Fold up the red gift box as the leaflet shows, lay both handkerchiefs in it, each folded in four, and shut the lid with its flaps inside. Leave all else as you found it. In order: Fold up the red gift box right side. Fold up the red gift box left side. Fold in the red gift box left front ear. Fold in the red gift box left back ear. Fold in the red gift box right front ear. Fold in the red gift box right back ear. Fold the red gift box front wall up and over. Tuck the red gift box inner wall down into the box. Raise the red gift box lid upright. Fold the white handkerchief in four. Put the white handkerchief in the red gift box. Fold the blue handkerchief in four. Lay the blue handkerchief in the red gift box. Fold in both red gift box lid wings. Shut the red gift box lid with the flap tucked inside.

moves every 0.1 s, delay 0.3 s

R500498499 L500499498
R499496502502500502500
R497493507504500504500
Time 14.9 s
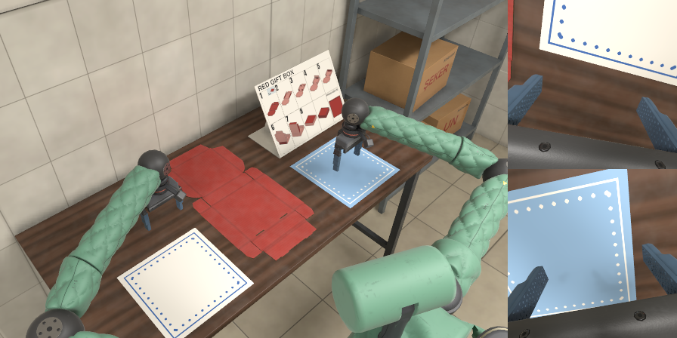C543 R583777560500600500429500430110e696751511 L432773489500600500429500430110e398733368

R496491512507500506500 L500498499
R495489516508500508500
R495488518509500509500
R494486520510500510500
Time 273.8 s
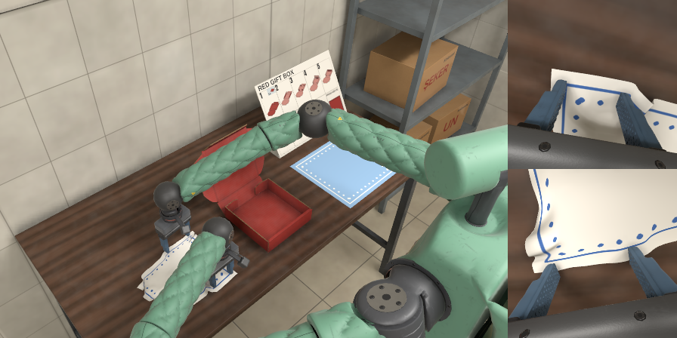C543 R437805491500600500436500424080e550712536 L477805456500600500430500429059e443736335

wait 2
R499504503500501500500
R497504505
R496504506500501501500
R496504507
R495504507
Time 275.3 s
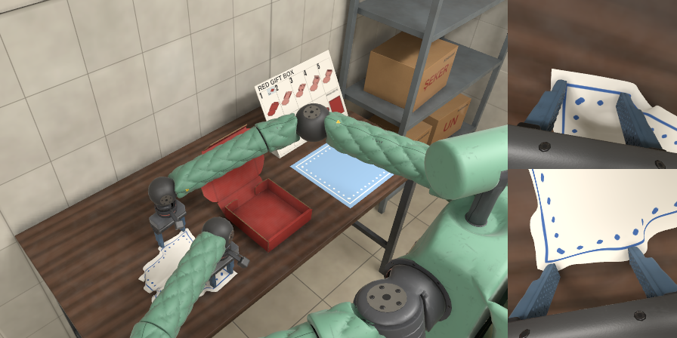C543 R433805496500600500433500426080e548714534 L477805456500600500430500429059e443736335

hold
R501505501500501500503
R500505503
R498505504500501501506
R497505505501502501500
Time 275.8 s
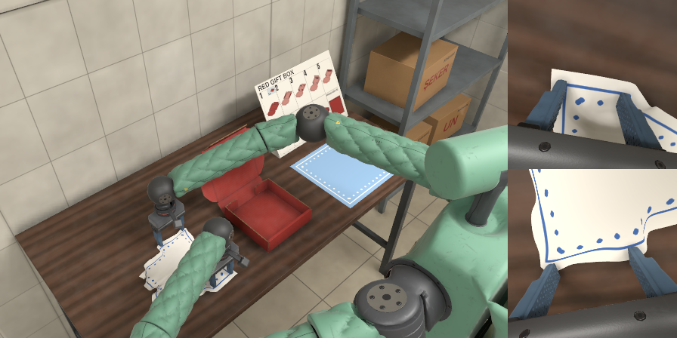C543 R432805497500600500433500426080e548714533 L477805456500600500430500429059e443736335

R497505505501502501503
R497505505
R497505505500501500503
R497505505
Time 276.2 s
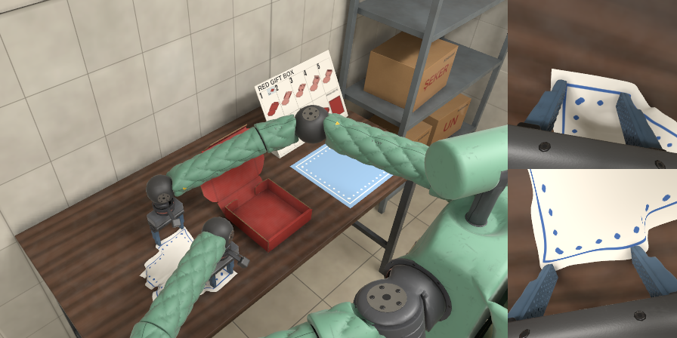C543 R430805498500600500431500427088e548714533 L477805456500600500430500429059e443736335

R497505505500502501500
hold
R500505502
hold
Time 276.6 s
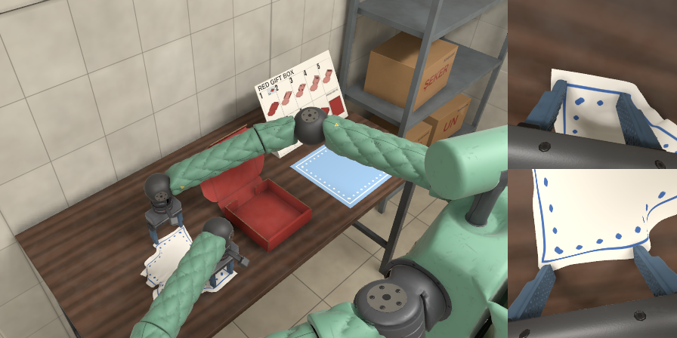C543 R429805500500600500431500428091e547715532 L477805456500600500430500429059e443736335

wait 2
L501499500
L500494499499501500508
L492485495500505500500
L483478489500509500509
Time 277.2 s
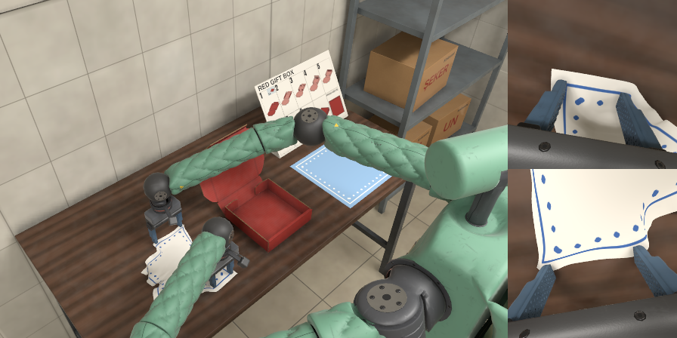C543 R428805500500600500430500429091e547715531 L477805456500600500430500429059e443736335

L475482485500512501500
L470490484500514500508e505487479
L465497482500515500500
L463499482500515500507
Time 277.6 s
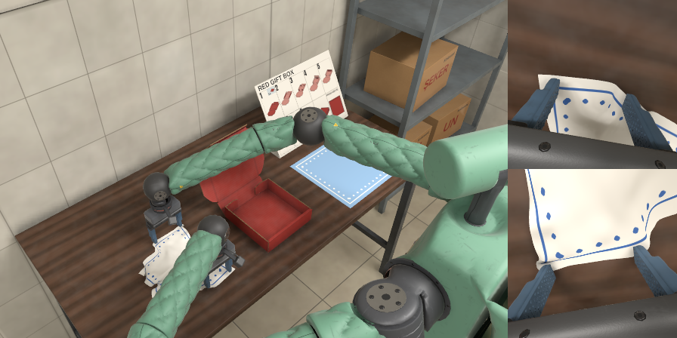C543 R428805500500600500430500429091e547715531 L473801453500600500426500433074e444734332

L465499483500514500500
R502505501500500500500 L466500485500514501500
L470509488500513501500
L476516491500511500500
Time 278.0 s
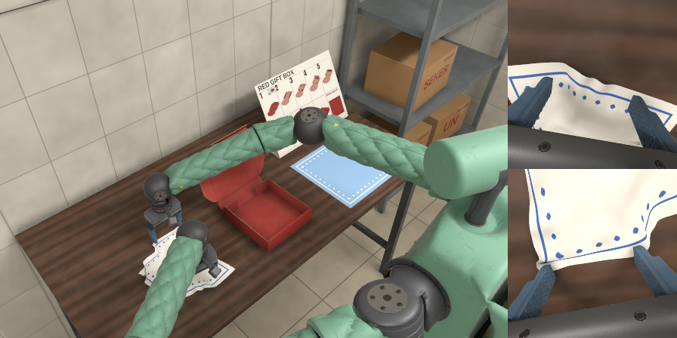C543 R428805500500600500430500429091e547715531 L459799446500600500413500450089e447729322

L486513495500507500500
L496504498
hold
hold
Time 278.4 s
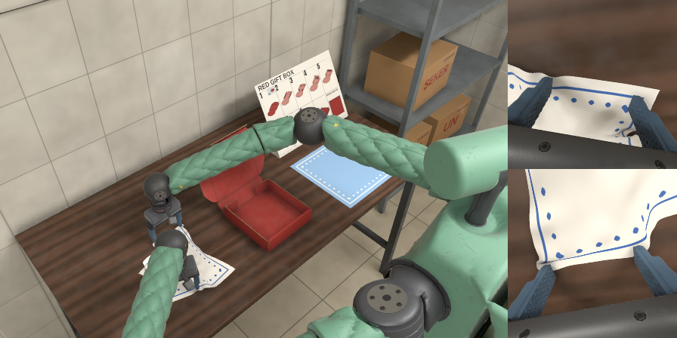C543 R428805500500600500430500429091e547715531 L446802441500600500406500467089e449729316

hold
hold
L500502502500497500500
L500505504500495500500
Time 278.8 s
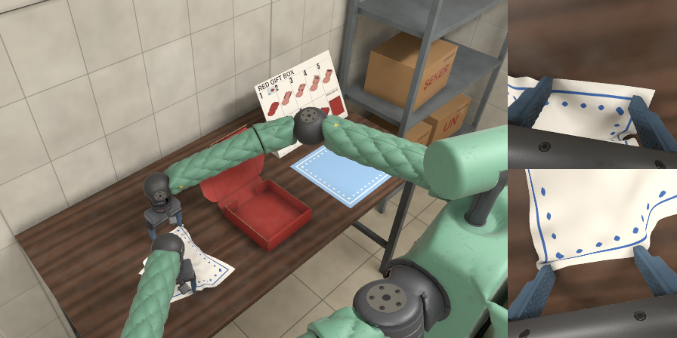C543 R428805500500600500430500429091e547715531 L445804440500600500405500469089e449729316

L500506504
L501504501
L501504497500498500500
L501504493499496500500
L502504490499496500500
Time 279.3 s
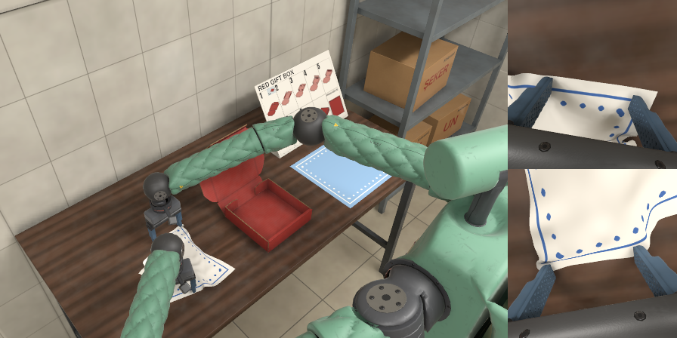C543 R428805500500600500430500429091e547715531 L444805441500600500406500465089e449730317

L502504489500496500500
L502504488500496500500
L501504488499496500500
L501504489499496500500
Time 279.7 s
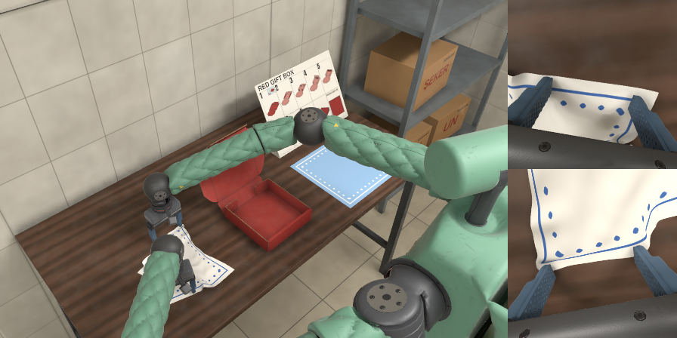C543 R428805500500600500430500429091e547715531 L444805440500600500408500461089e449729315

L501504489499496500500
L502504488499495500500
L502504488499495500500
L502504488499496500500
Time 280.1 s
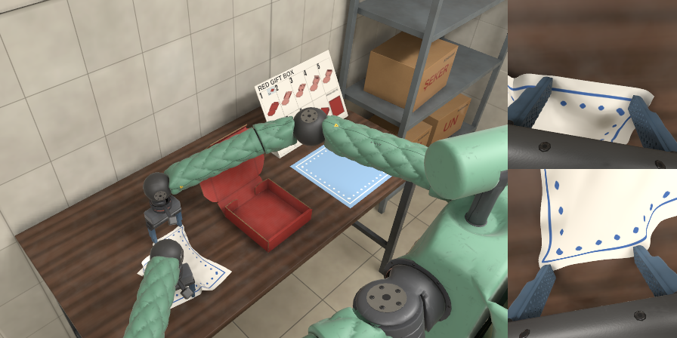C543 R428805500500600500430500429091e547715531 L444805436500600500410500456089e451729312

L501504489499496500500
L501504489499496500500
L501504488499495500500
L502504488499496500500
